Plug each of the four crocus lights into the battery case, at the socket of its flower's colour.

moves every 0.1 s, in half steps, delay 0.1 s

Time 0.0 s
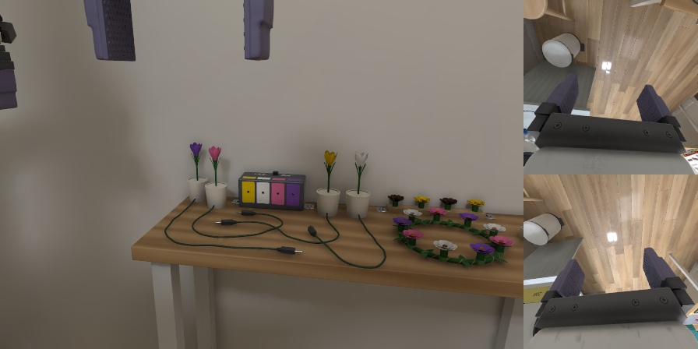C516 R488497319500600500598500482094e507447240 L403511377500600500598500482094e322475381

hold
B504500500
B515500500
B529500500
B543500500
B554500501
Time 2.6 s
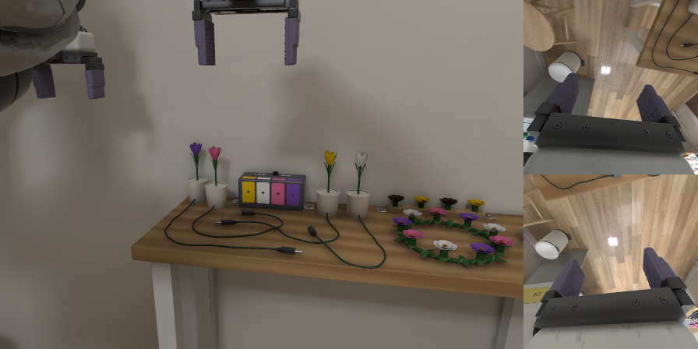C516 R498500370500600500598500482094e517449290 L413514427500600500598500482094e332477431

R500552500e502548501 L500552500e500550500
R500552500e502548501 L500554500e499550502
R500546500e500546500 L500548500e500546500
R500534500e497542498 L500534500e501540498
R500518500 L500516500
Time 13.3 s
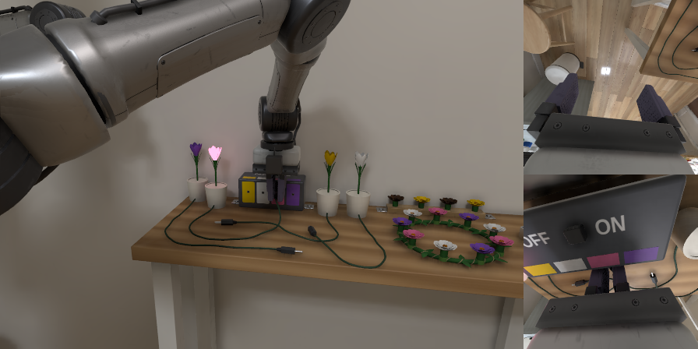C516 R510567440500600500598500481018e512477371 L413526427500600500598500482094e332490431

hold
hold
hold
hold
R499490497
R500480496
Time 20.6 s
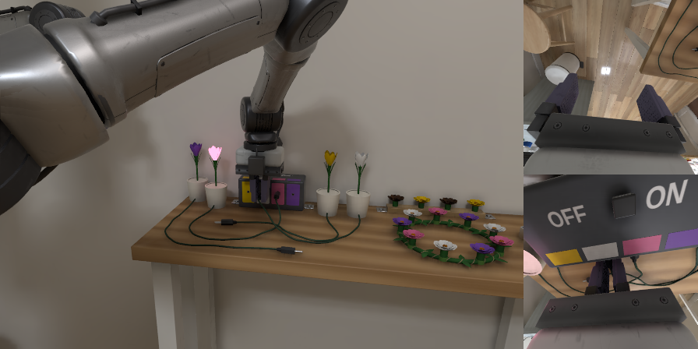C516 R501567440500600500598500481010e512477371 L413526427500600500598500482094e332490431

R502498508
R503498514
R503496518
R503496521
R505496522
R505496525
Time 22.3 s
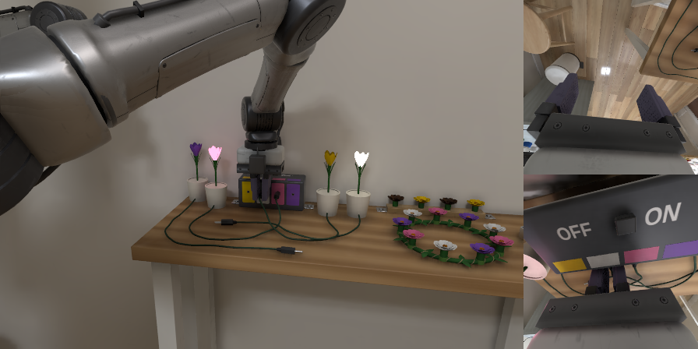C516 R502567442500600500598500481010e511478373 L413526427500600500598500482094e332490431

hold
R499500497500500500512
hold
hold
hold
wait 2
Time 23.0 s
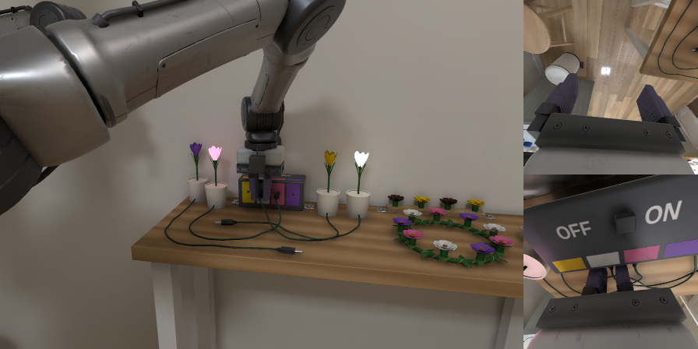C516 R502567442500600500598500481022e511478373 L413526427500600500598500482094e332490431

hold
hold
hold
R499492497
R499482497500498500500
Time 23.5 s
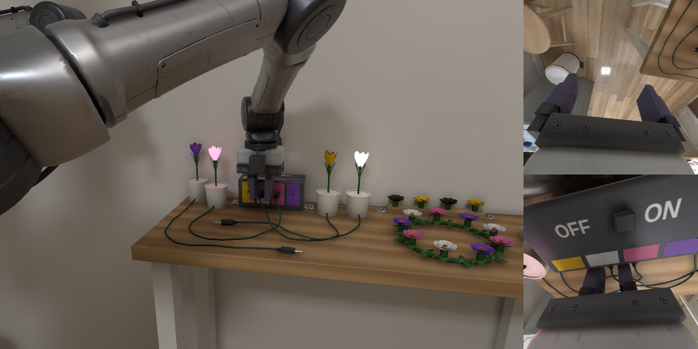C516 R502566441500600500598500481022e511478372 L413526427500600500598500482094e332490431

R498472496500486500500
R497468493500470500500
R493468488500450500500
R491472485500434500500
R485476483500426500500
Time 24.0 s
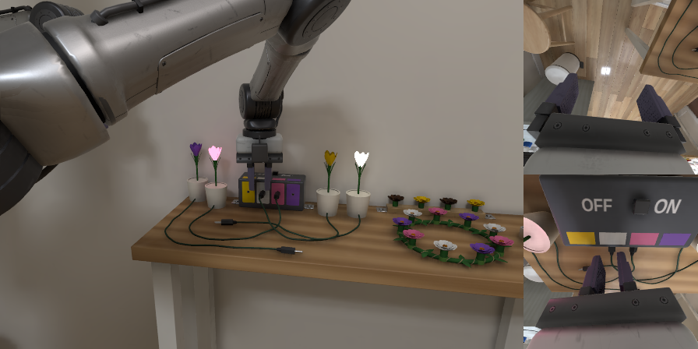C516 R500559439500600500599500514022e514475368 L413526427500600500598500482094e332490431

R481480481500424500500
R479486477500424500500
R477492476500424500500
R476496475498424499500
R475500477498424499500
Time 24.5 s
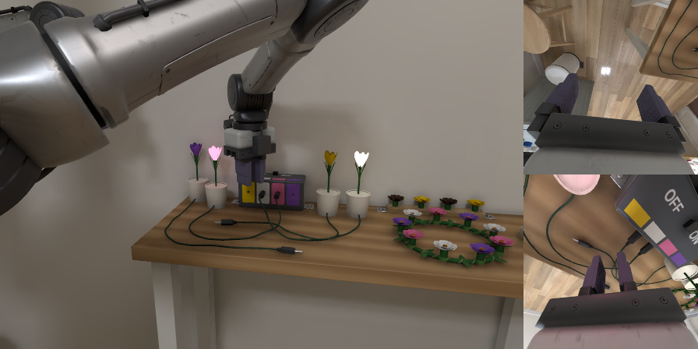C516 R495555433500600500568500573022e517476362 L413526427500600500598500482094e332490431

R475502477500424500500
R476504475500426500500
R476506475499434502500
R476510478499444502500
R482518484500458500500
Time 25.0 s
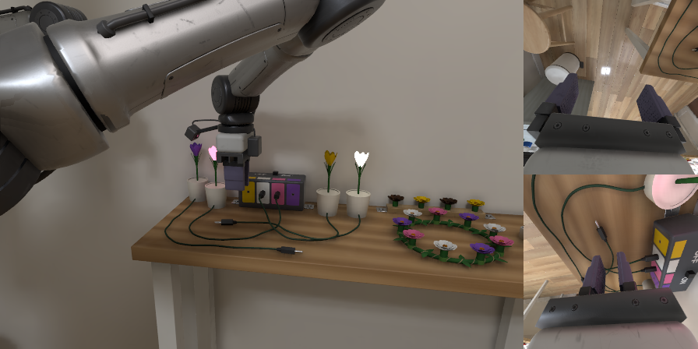C516 R488557427500600500509500600022e520477359 L413526427500600500598500482094e332490431

R488522490500472500500
R494520494500486500500
R499512497
hold
R500502500
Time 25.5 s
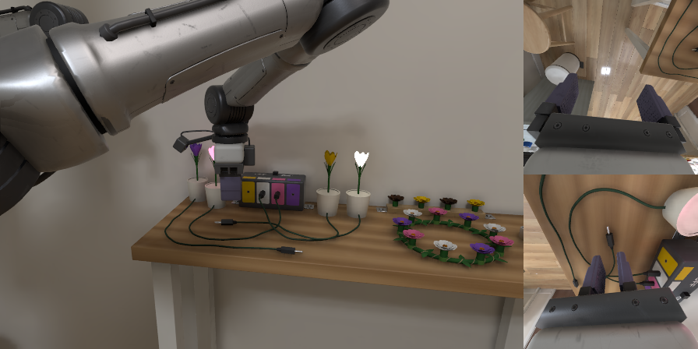C516 R487561426500600500500500600022e520479360 L413526427500600500598500482094e332490431

hold
hold
R500514500
R502530501
R502548501
R500554500
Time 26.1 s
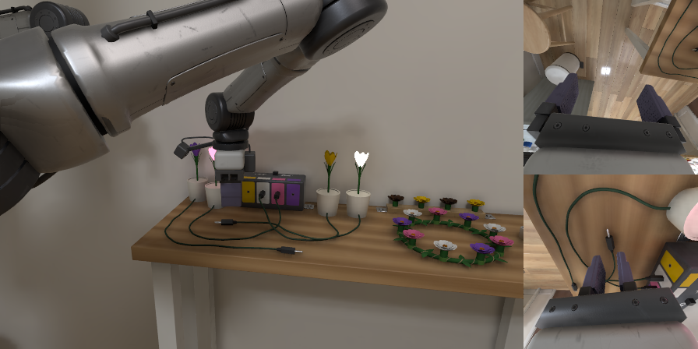C516 R487566426500600500500500600022e520481362 L413526427500600500598500482094e332490431

R500550500
R500536500500502500500
R500522500
R501512498
R500504500
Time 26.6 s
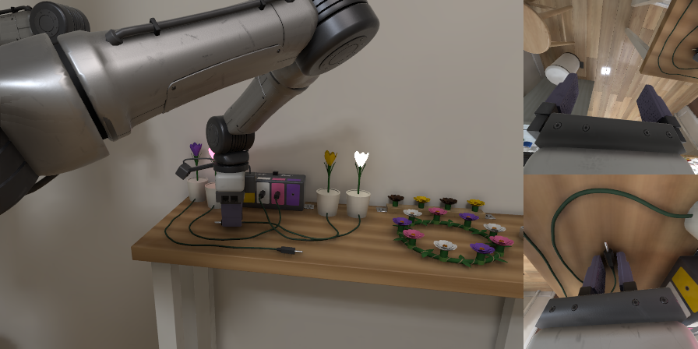C516 R487575426500600500501500600022e519485365 L413526427500600500598500482094e332490431

R500502500
hold
hold
R500500500500500500478
hold
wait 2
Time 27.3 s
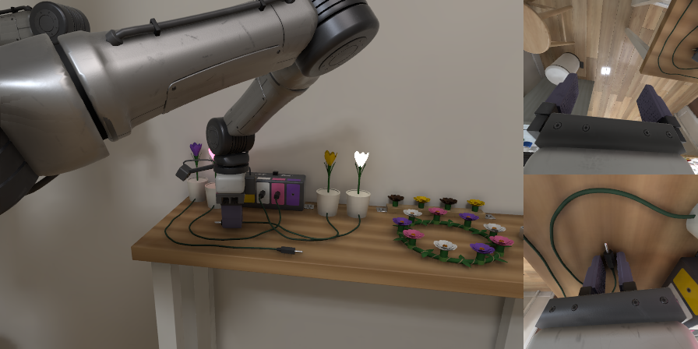C516 R487575426500600500501500600013e519485365 L413526427500600500598500482094e332490431

hold
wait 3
R500488500
R500476500500502500500
R500470500500514500500
R500472500500528500500
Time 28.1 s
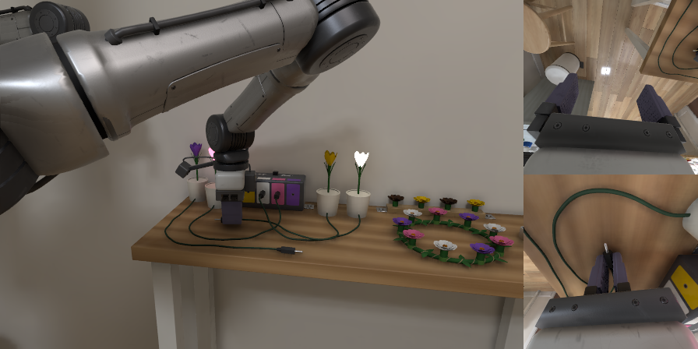C516 R487572426500600500502500600011e519483364 L413526427500600500598500482094e332490431

R502472501500550500500
R501472503500566500500
R503472507500574500500
R504474509500576500500
R506478516500576500500
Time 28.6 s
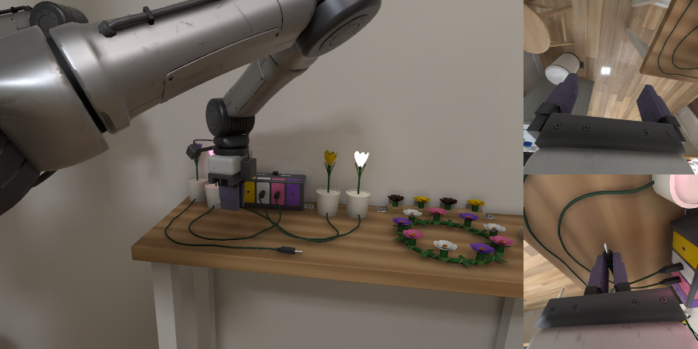C516 R488565427500600500552500586011e518477363 L413526427500600500598500482094e332490431

R507482519500574500500
R509488523500574500500
R510492525500576500500
R512498526500576500500
R510500525500574500500
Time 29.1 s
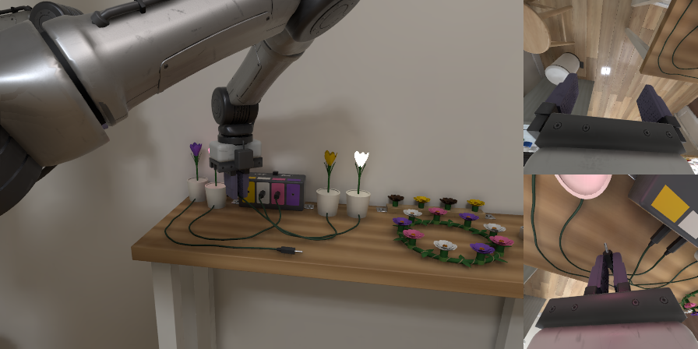C516 R490561433500600500596500528011e514474366 L413526427500600500598500482094e332490431

R510504525500566500500
R510508525500556500500
R509516520500542500500
R505520515500528500500
R503518507502514501500
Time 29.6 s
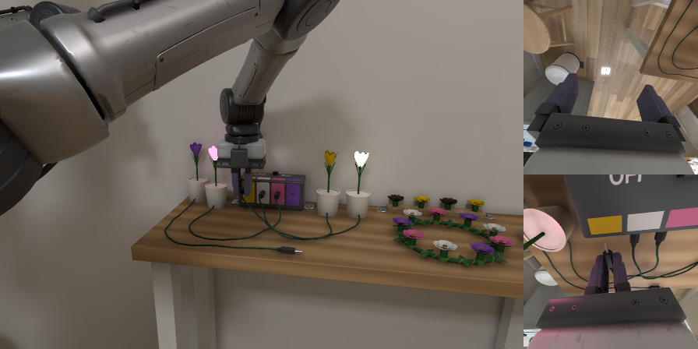C516 R492564438500600499599500485011e510475372 L413526427500600500598500482094e332490431

R502512504
R502508501
R500504500
hold
hold
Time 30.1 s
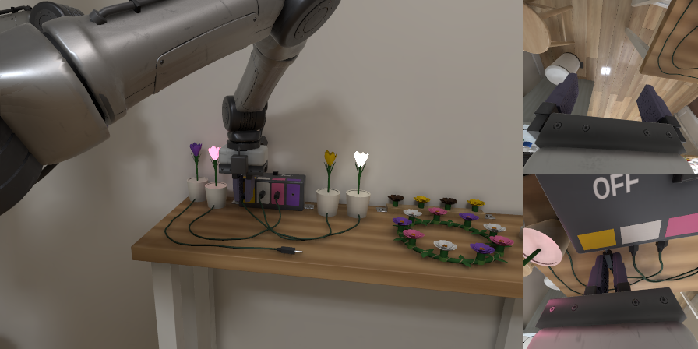C516 R492566439499600500598501481011e510476372 L413526427500600500598500482094e332490431

hold
R501502503498500499500
R500502507
R501502510
R502500511
R502500511
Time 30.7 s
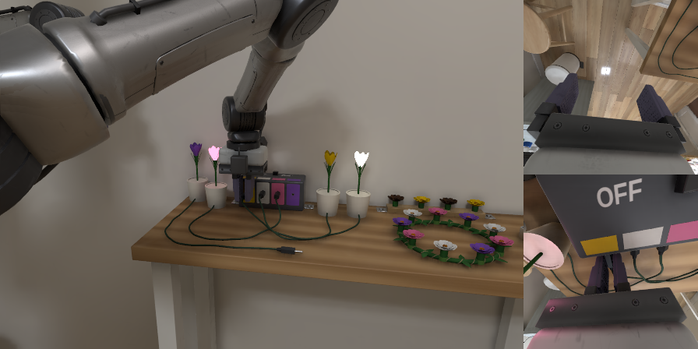C516 R493566440500600500598500481011e510476374 L413526427500600500598500482094e332490431

R501500510
R500500507
hold
hold
R501500510
R503498514
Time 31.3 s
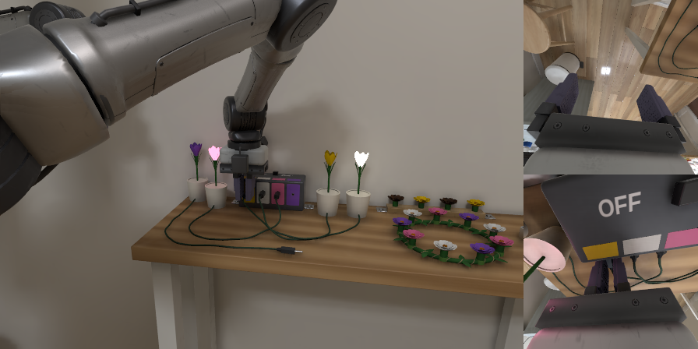C516 R493566441500600499598500481011e509477375 L413526427500600500598500482094e332490431

R504498519
R503498521
R505498522
R505496525
R504496527
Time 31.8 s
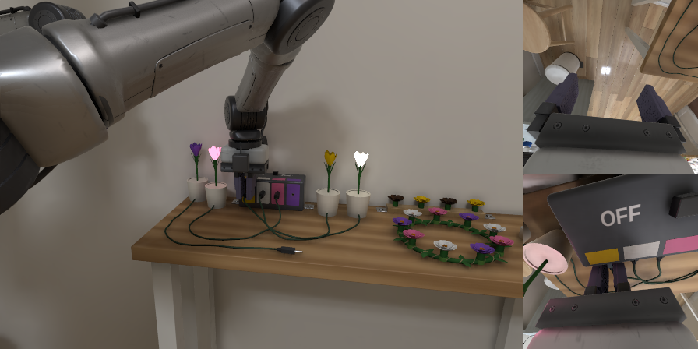C516 R493566443500600498598500481011e508478376 L413526426500600500598500482094e332490431

R504498527
hold
hold
hold
R502498508
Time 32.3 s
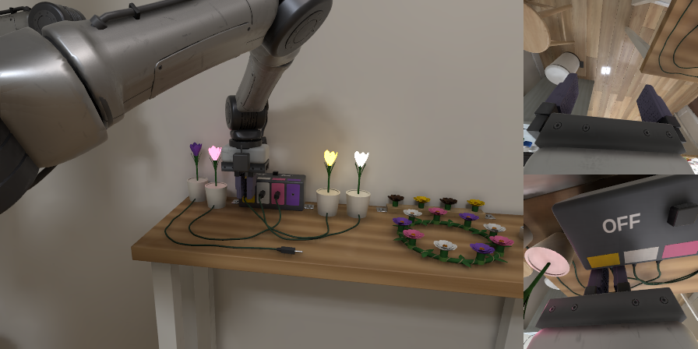C516 R494566444500600498598500481011e508478377 L413526426500600500598500482094e332490431

R499500497
hold
R498500496
hold
hold
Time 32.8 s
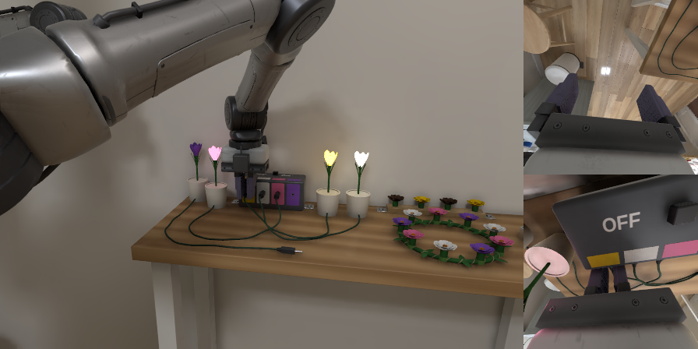C516 R494567444500600500598500481011e509478376 L413526427500600500598500482094e332490431

R499500497499500502511
hold
hold
hold
hold
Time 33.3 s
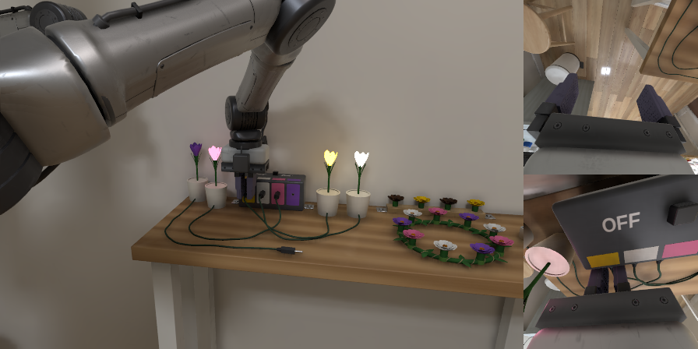C516 R493567443499600499598500481022e509478376 L413526427500600500598500482094e332490431

hold
hold
hold
R498492499
R500482496500502500500
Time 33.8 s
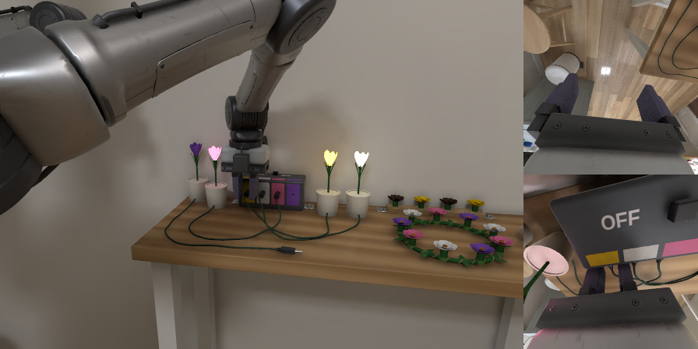C516 R493566443499600499598500481022e509477375 L413526427500600500598500482094e332490431

R501466491500514500500
R503456481500532500500
R512456458500554500500e524474451
R523464434500572500500e534474432
R532480416500580500500e535472423
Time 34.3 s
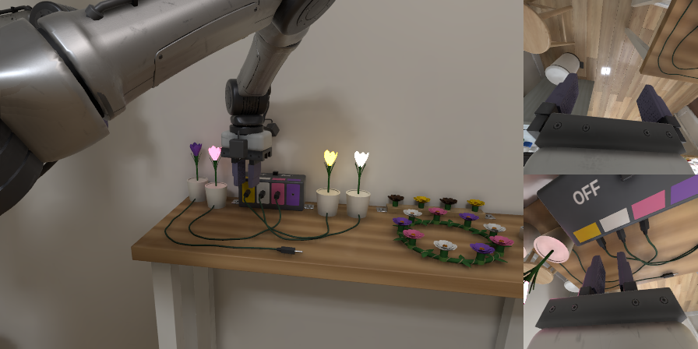C516 R496556435499600500585501448022e513471365 L413526427500600500598500482094e332490431

R535490408498582499500e529470421
R534498406500584500500
R536502407500584500500
R537504405500584500500
R536504407498580499500
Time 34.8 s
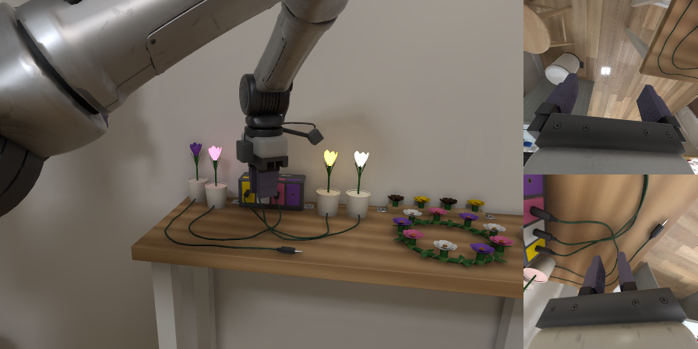C516 R505556411500600501528501404022e520465344 L413526427500600500598500482094e332490431

R531508418498572499500
R526512433498562499500e501484451
R517518459500546500500e498488477
R510520478500530500500
R504516493500516500500
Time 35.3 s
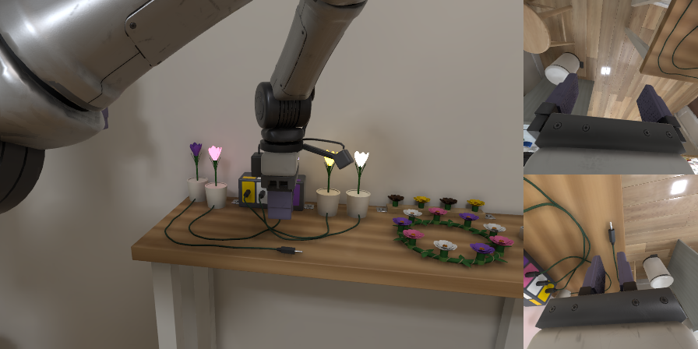C516 R510559396500600501479501402022e521462333 L413526427500600500598500482094e332490431

R501512498
hold
hold
hold
R500514500
R500530500
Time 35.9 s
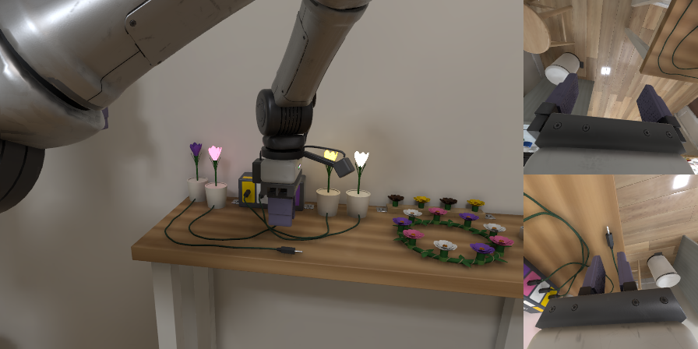C516 R511561396500600501477501403022e521462334 L413526427500600500598500482094e332490431

R501548498
R501554498
R498550499
R500536500
R500522500
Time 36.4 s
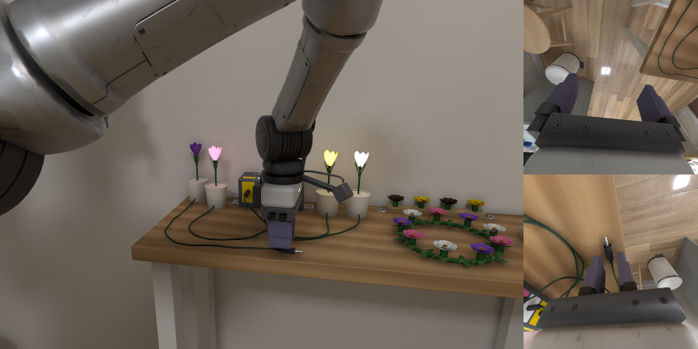C516 R510573396500600500477500403022e523468340 L413526427500600500598500482094e332490431

R500512500500502500500
R500506500
hold
hold
hold
R500500500500500500478
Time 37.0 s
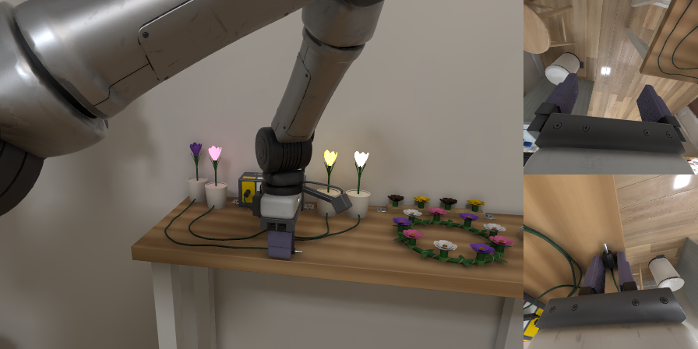C516 R511575396500600500476500403022e523469341 L413526427500600500598500482094e332490431

hold
hold
hold
hold
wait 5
R500486500
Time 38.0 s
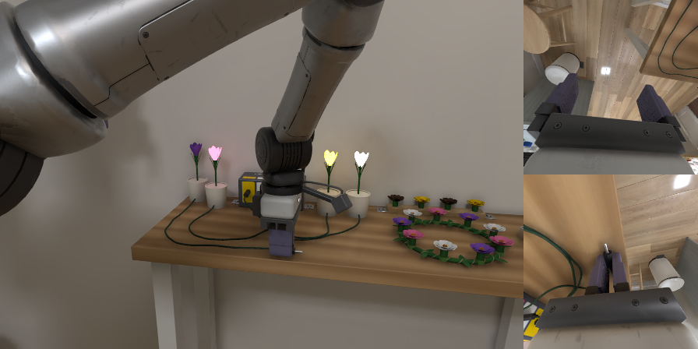C516 R511575396500600500476500403010e523469342 L413526427500600500598500482094e332490431

R500470500500498500500
R501452503500484500500
R502444511500468500500
R507448533500446500500
R511462554500428500500
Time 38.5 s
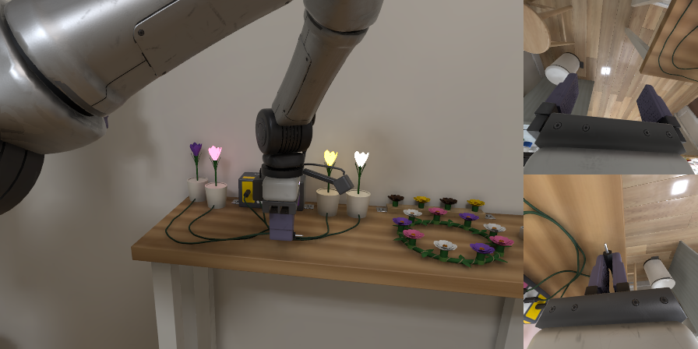C516 R511565397500600501491501400010e523466336 L413526427500600500598500482094e332490431

R512482567498420499500e502522537
R512494574500418500500e498524551
R512500574500416500500
R512500574500416500500
R513500572500416500500
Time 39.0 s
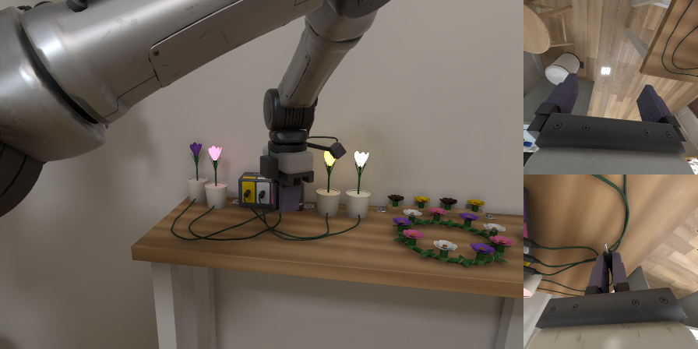C516 R514561415500600500559500420010e523473347 L413526427500600500598500482094e332490431

R513502572500418500500
R513506570502428501500
R512510560502438501500
R507516540501454498500
R503520521501468498500
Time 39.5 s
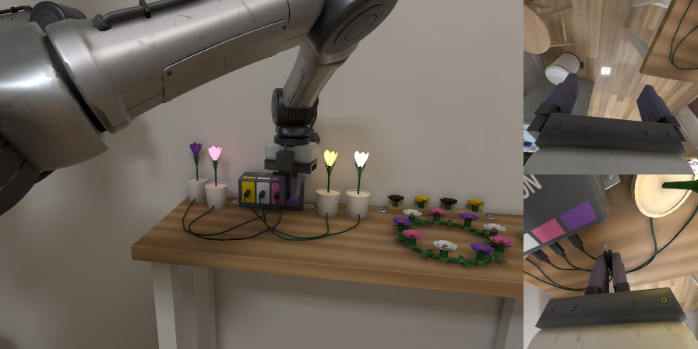C516 R517563432499600500596501471010e521480360 L413526427500600500598500482094e332490431

R501518510
R501512503500494500500
R500506500
R500504500
hold
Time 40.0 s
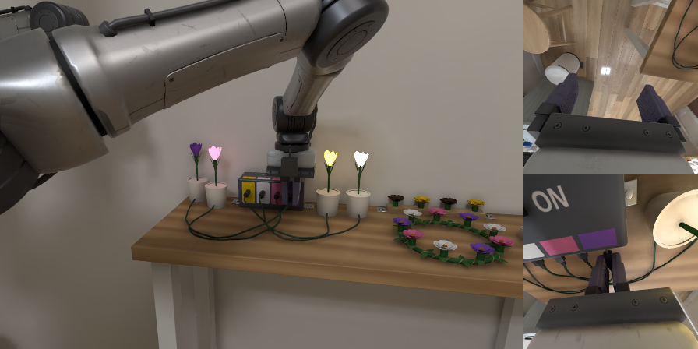C516 R518566434500600500598500481010e520482362 L413526427500600500598500482094e332490431

hold
hold
R502500504
R502500508
R501500510
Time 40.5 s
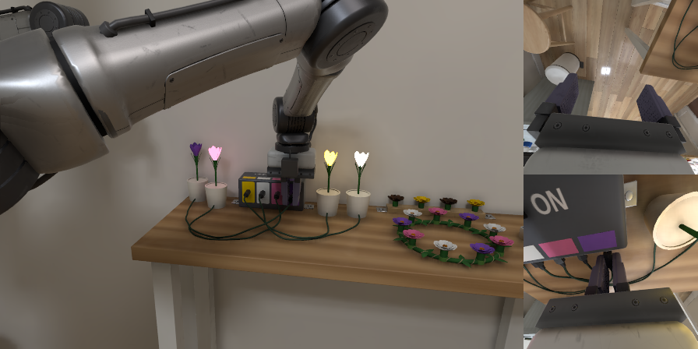C516 R518566435500600500598500481010e520482362 L413526427500600500598500482094e332490431

R501500510
R504500509
R504500509
hold
R501498506
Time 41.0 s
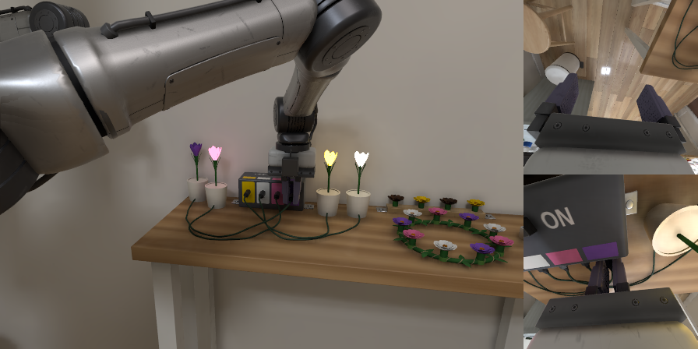C516 R518567436500600499598500481010e519483364 L413526427500600500598500482094e332490431

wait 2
R502498508
R503498514
R504496519
R505496522
R505496522
R505496525
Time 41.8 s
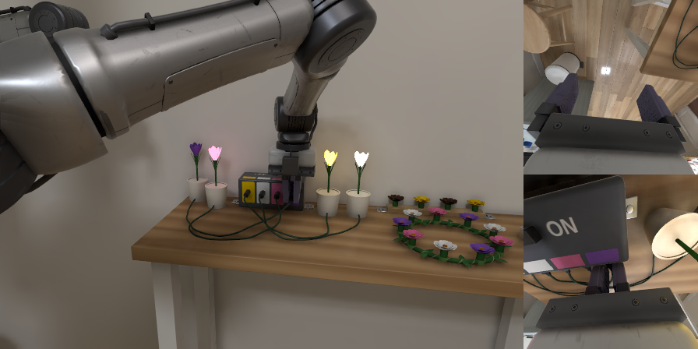C516 R518567438499600498598500481010e518484366 L413526426500600500598500482094e332490431

R505496525
R505496525
hold
hold
hold
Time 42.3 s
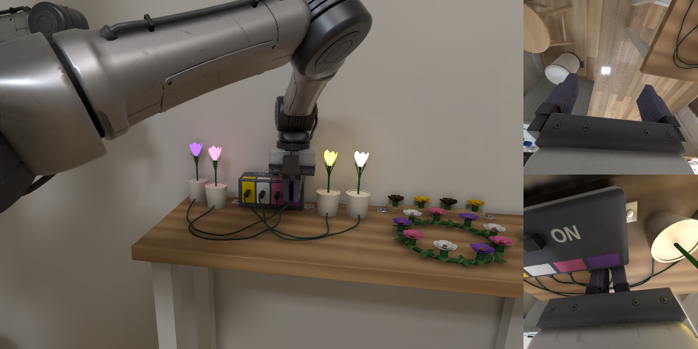C516 R519567439499600498598500481010e518484367 L413526426500600500598500482094e332490431

R502498508
R501500498
R499500497
hold
hold
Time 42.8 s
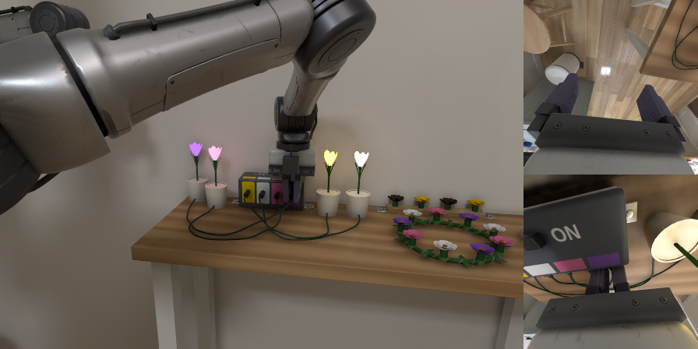C516 R519567439500600500598500481010e519484366 L413526427500600500598500482094e332490431

hold
R499498497500500500512
hold
hold
hold
hold
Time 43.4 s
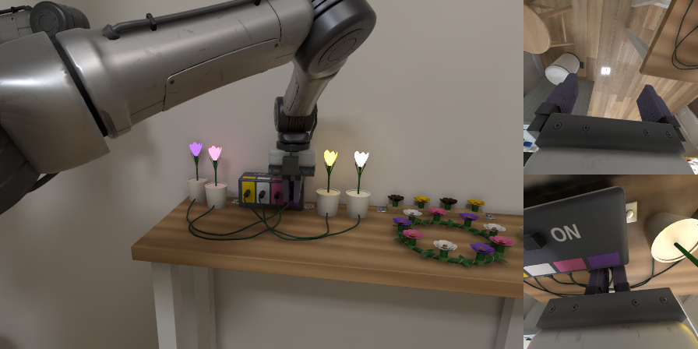C516 R518566439500600500598500481020e519483366 L413526427500600500598500482094e332490431

hold
hold
hold
R499494494
R497488486
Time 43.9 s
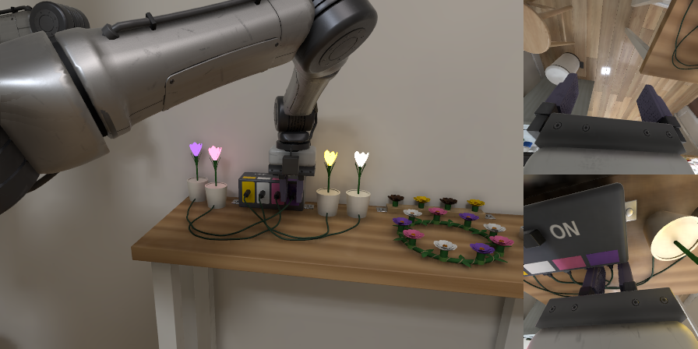C516 R518566438500600500598500481022e519483365 L413526427500600500598500482094e332490431

R496476476
R494464465
R491452451
R488442440
R488436433
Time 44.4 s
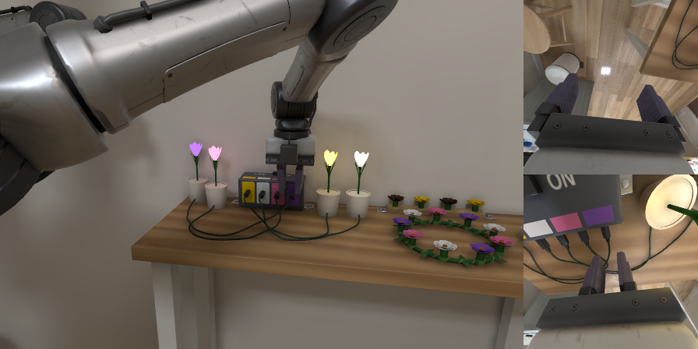C516 R516554426500600500598500481022e523477353 L413526427500600500598500482094e332490431

R487434430
R489440436
R489450446
R491464461
R495476475
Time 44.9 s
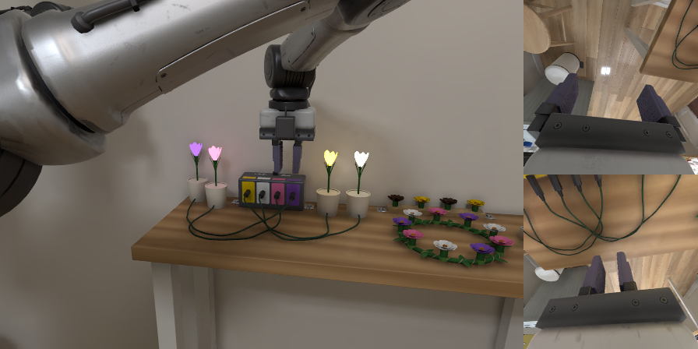C516 R514542413500600500598500481022e526473336 L413526427500600500598500482094e332490431

R499488487
hold
R500500500
hold
hold
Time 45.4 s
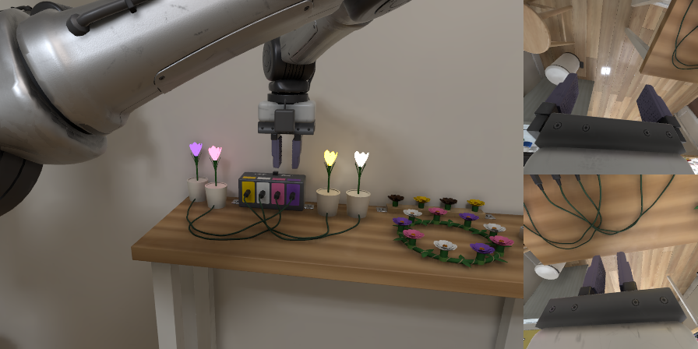C516 R513540411500600500598500481022e527473334 L413526427500600500598500482094e332490431

hold
hold
hold
hold
hold
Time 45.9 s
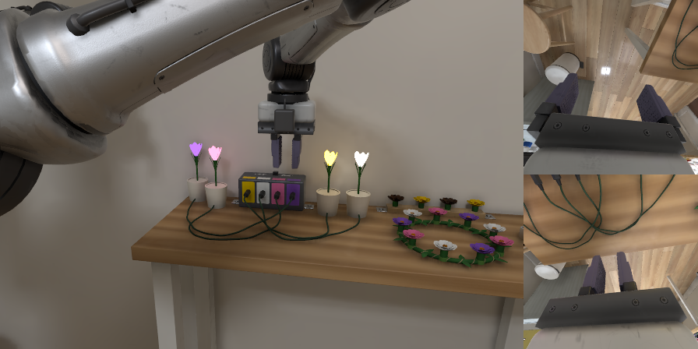C516 R513540411500600500598500481022e527473334 L413526427500600500598500482094e332490431

done
